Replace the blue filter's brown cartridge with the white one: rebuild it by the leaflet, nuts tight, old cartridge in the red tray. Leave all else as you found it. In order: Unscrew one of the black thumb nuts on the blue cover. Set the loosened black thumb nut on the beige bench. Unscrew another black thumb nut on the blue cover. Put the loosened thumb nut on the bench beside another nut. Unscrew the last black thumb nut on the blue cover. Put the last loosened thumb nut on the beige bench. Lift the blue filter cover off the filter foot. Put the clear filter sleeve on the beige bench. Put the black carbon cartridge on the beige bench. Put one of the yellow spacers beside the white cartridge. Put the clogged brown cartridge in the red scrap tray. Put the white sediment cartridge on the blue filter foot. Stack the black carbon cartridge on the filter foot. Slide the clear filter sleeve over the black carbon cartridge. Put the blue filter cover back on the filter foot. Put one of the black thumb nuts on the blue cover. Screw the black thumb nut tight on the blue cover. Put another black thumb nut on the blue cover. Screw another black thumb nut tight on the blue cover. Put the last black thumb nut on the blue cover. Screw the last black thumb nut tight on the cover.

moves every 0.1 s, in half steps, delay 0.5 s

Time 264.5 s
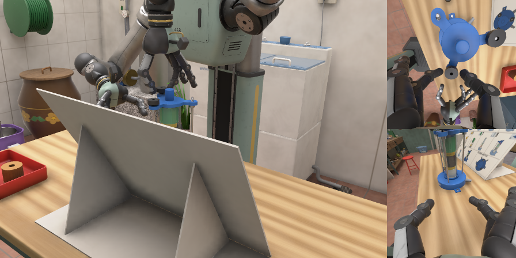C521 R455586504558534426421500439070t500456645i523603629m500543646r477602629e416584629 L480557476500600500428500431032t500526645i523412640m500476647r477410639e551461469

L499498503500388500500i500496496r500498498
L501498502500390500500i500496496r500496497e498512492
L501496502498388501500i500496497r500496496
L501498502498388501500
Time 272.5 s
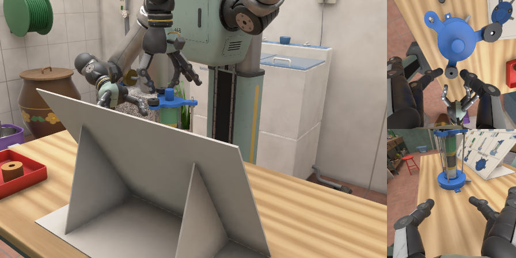C521 R455586504558534426421500439070t500456645i523603629m500543646r477602629e416584629 L480557476500600500420500440033t500526645i523404635m500475647r477403634e551461468

L501498502498390501500e494510494
L502498503500390500500
L501500502500388500500e495512491
L499498503500388500500
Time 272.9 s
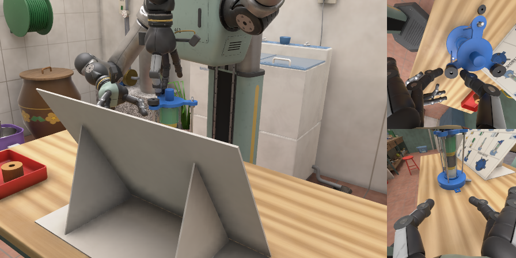C521 R455586504558534426421500439070t500456645i523603629m500543646r477602629e416584629 L480557476500600500490500401033t500526645i523398630m500475647r477398630e551464467

L501498502500390500500e496494505
L501498502498390501500
L502498503497390499500
L502498503500390500500t500497500m500503500r500500499
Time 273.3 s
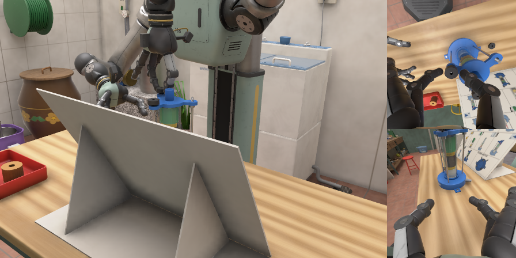C521 R455586504558534426421500439070t500456645i523603629m500543646r477602629e416584629 L480557476500600500566500425033t500526645i523398629m500475647r477398630e552466465

L501498502500390500500t500496500m500505500
L501498502498410501500t500496500m500505500e498510492
L501498502498454501500t500496500m500505500
L501500502500508500500t500496500m500504500
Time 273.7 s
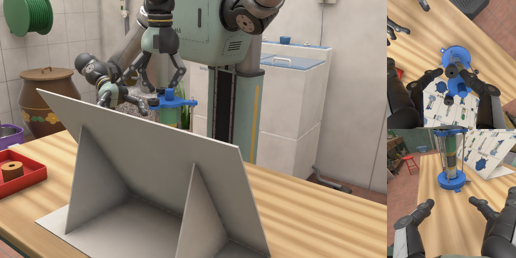C521 R455586504558534426421500439070t500456645i523603629m500543646r477602629e416584629 L480557476500600499600500499033t500526645i523398629m500475647r477398630e551466465

L501500502500564500500t500494498i500502502m500511496r500497497
L501498502500600500500t500487495i500505505m500522491r500499500
L501498502502610499500t500481492i500506505m500530485r500503502e496494505
L502498503502610499500i500506505m500528486r500505504
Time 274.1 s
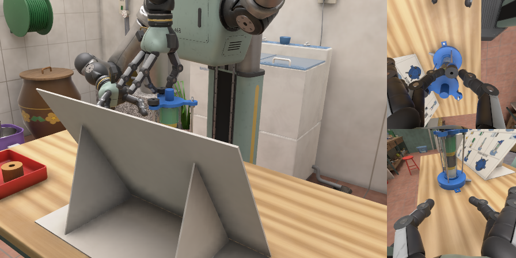C521 R455586504558534426421500439070t500456645i523603629m500543646r477602629e416584629 L480557476500600500577500564026t500523645i523398629m500479647r477401633e551467464

L502498503500610500500t500481492i500506505m500529486r500506505
L501498502500612500500i500506505r500507505e497490506
L501496502502612499500i500507505
L501496502502610499500
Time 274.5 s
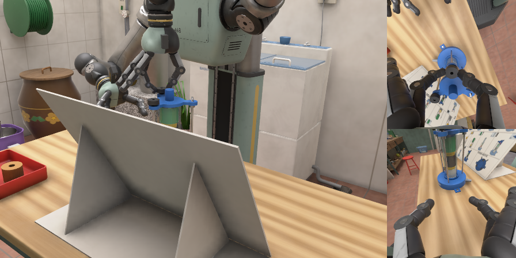C521 R455586504558534426421500439070t500456645i523603629m500543646r477602629e416584629 L480557476500600500598500519020t500521644i523400631m500482646r477402633e551466465

L503498501500610500500r500504502e498492505
L501498502500612500500i500503502r500504502
L501496502500612500500t500482493i500503502r500504502
L503496501500610500500i500503502r500505503e497492506
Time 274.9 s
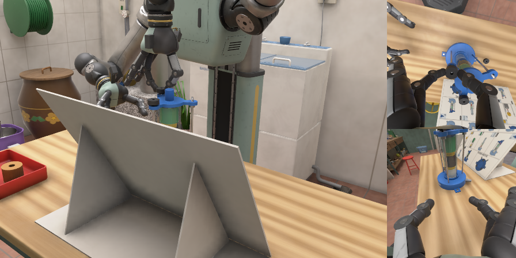C521 R455586504558534426421500439070t500456645i523603629m500543646r477602629e416584629 L480557476500600500580500440019t500520644i523407637m500483646r477409639e551464466

L501498502500610500500
L501498502500612500500
L501496502500612500500m500528487e497496502
L501496502502610499500t500490497m500516494e499512489
